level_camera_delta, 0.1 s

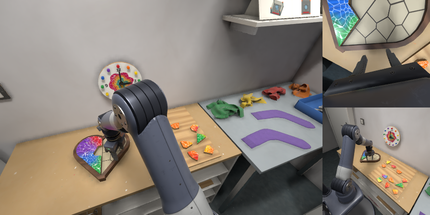R -214 639 430, 0 100 -1, 22 1 97, 58. Base. Camera 709, 0 63 78, 100 0 0

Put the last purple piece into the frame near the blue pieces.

R561500511500478500500 B500500500
